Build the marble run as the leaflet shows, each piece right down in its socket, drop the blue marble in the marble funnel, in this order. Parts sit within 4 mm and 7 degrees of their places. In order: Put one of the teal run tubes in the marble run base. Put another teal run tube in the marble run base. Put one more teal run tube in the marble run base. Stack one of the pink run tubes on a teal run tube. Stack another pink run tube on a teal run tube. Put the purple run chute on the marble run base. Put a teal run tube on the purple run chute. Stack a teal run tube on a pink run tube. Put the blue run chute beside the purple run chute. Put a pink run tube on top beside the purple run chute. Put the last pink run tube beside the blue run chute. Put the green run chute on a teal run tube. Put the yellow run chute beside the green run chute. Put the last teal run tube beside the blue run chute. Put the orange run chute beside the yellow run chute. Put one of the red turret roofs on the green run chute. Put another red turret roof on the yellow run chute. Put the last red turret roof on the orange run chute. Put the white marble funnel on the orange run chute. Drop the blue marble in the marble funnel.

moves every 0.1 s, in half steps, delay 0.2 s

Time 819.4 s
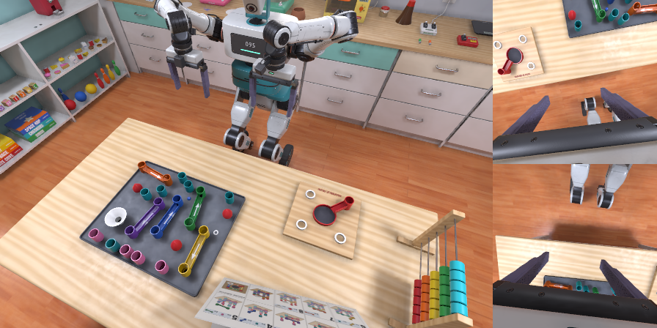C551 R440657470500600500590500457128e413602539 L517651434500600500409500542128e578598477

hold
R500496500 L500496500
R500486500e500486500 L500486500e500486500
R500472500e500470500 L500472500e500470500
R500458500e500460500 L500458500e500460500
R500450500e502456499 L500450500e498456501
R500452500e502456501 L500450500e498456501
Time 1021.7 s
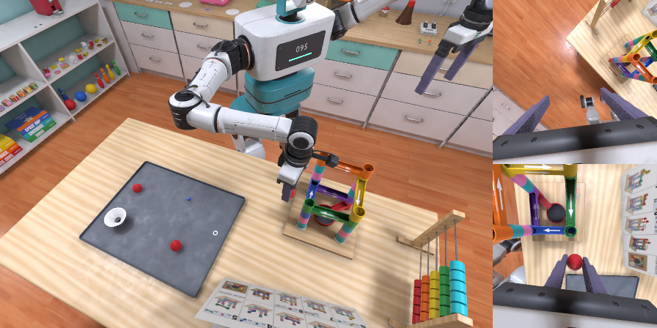C551 R533670356499600501449500414037e463606381 L639619422500600500414500449128e639566496

R539506492499502498500
hold
R501500498
hold
R500502500
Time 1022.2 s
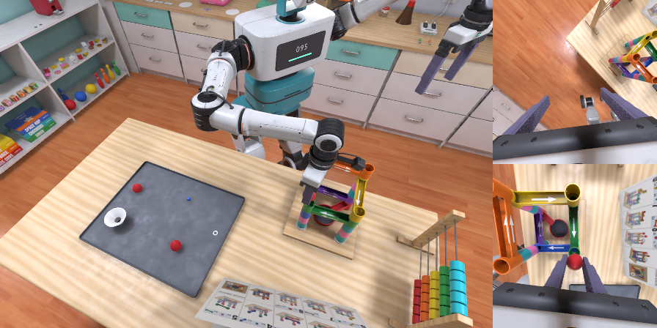C551 R543671354500600500448500415037e472607379 L639618422500600500414500449128e639566496

R504508499
R511514499
R511520497
R509524498
R504524499
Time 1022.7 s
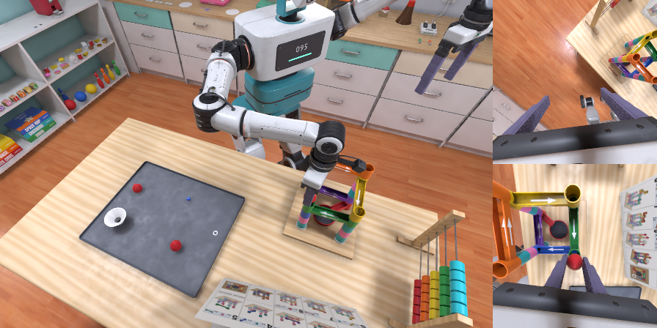C551 R545673354500600500448500415037e474608379 L639619422500600500414500449128e639566496

R502520499
R500516500
R500514500
R500514500
R500512500
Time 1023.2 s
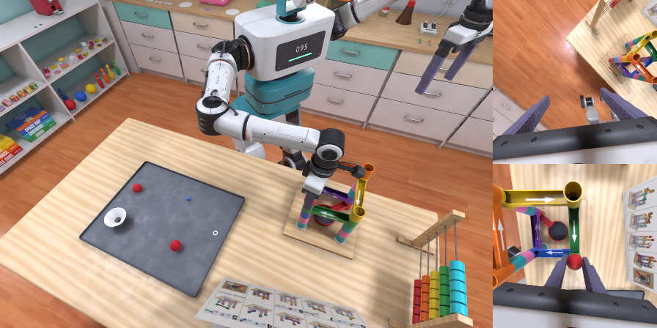C551 R545679353500600500448500415037e475610379 L639619422500600500414500449128e639566496

hold
hold
R500504500500500500515
hold
hold
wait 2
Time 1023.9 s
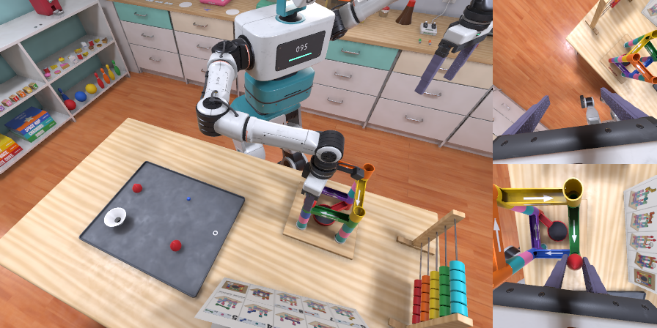C551 R545680353500600500448500415037e475611379 L639619422500600500414500449128e639566496

hold
R498486499
R498464499
R494438498
R482418499497500497500
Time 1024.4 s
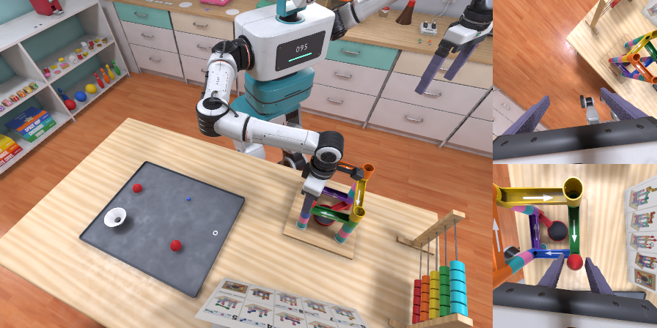C551 R545678353500600500448500415052e474609379 L639619422500600500414500449128e639566496

R457422499496502493500
R426450498496502493500
R407486498496502493503
R401516498496500493500
R401532498496500493500
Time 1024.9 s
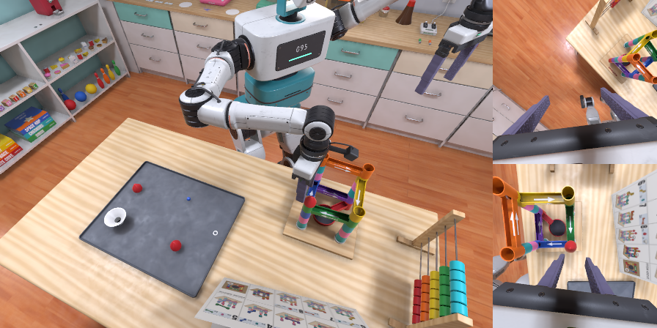C551 R536662353504600497447500415052e463604381 L640619422500600500414500449128e639566496

R404540495496502493500
R405544493498502493500
R405546493497502495500
R406544489495502495500
R406544487495502495500
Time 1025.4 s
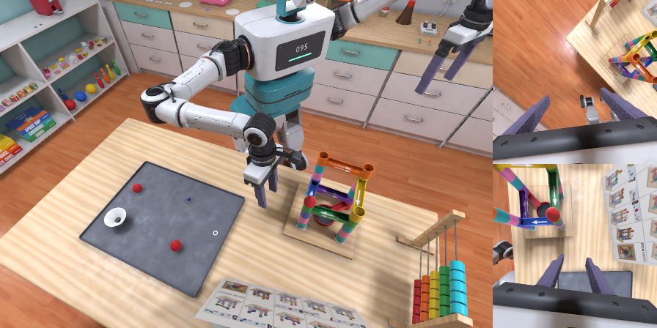C551 R506671351513599492446500416055e430612395 L639619422500600500414500449128e639566496

R405544482497502495500
R406544480497502495500
R406542479497502495500
R406540479497502495500
R405540476497502495500
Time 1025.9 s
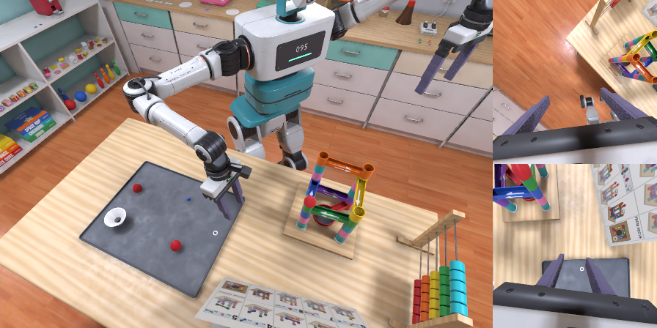C551 R483682348517598489445500417055e418614408 L639619422500600500414500449128e639566496

R404540474497502497500
R404538474497502497500
R405538474497502497500
R408542473497502497500
R408546473497502497500
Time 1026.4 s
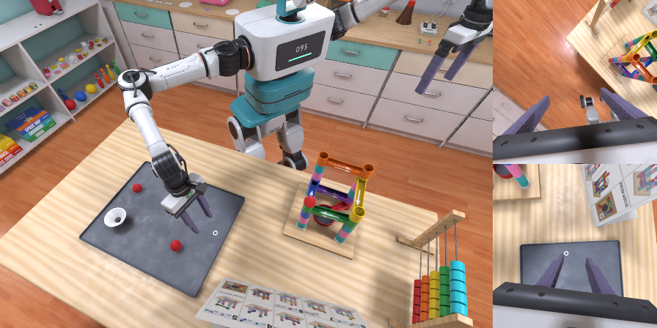C551 R454694340522597486443501418055e411614418 L639619422500600500414500449128e639566496

R421548478
R442546484496500499500
R465534491
R485516496
hold
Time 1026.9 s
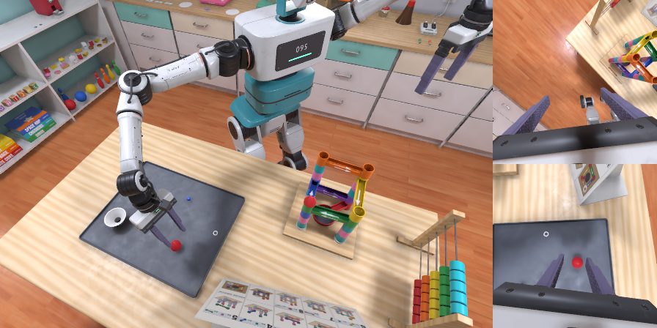C551 R434707335524596483443500418055e412615416 L639619422500600500414500449128e639566496

hold
R499520498
R497544497
R499562498
R500566500
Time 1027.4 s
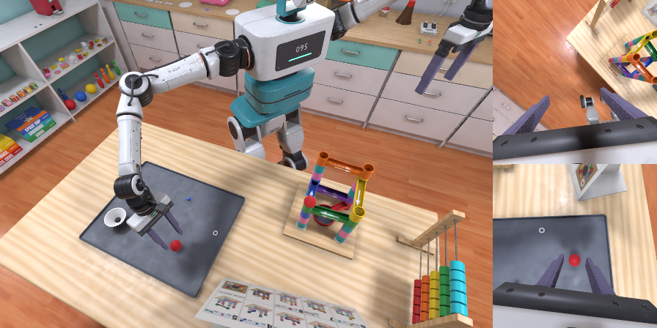C551 R432711334524596483443500418055e413616414 L639619422500600500414500449128e639566496

R500546500
R500522500
R500506500
R500502500
hold
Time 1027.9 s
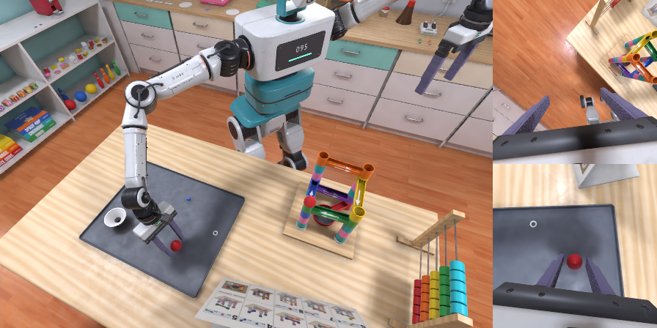C551 R432722334524596483443500418055e416619410 L639619422500600500414500449128e639566496

R500500500500502500460
R500500500500502500460
R500500500500500500460
hold
R500500500500500500460
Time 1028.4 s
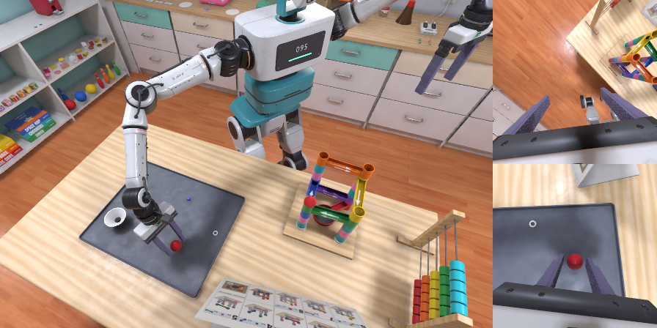C551 R432723334524596483442500419045e416619410 L639619422500600500414500449128e639566496

R500500500500500500490
R500484500500500500490
R500456500500500500490
R515434500
R540424498502498501500
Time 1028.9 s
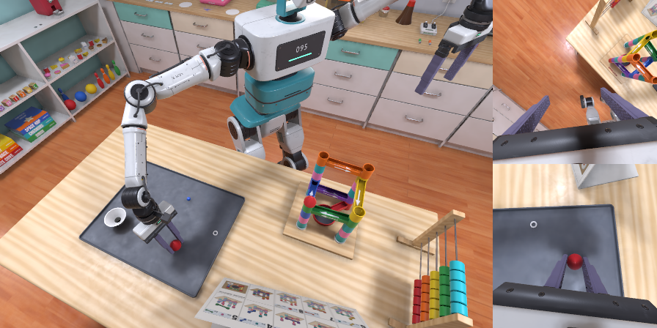C551 R432718334524596483442500418037e415617412 L639619422500600500414500449128e639566496

R565430497
R586444495
R597454493502500501500
R602458492502498501500
R603458493
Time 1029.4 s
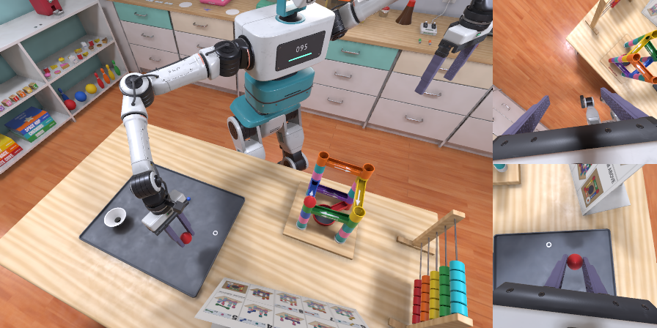C551 R451701333523596484443500418037e414615413 L639619422500600500414500449128e639566496

R603458493500498500500
R601458494
R601458496502498501500
R602458497e541494455
R602458499500498500500e543490456
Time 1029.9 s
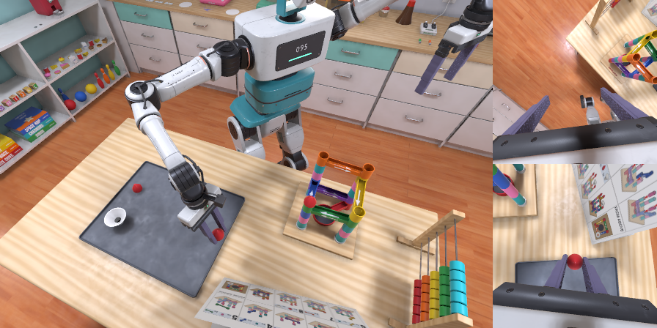C551 R476691331523596485444500417037e419616406 L639619422500600500414500449128e639566496

R601458501e547490457
R601460503500498500500
R603460503
R604462506
R604462508
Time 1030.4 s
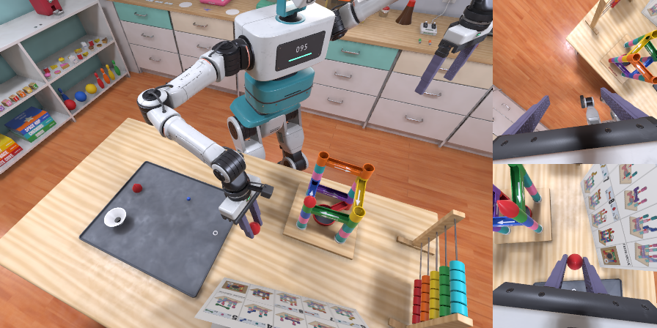C551 R507678332522596486445500416037e436614391 L639619422500600500414500449128e639566496

R603464511499498498500
R605464512
R606466514499498498500
R605468516e581476477
R605470516498498499500e584478481
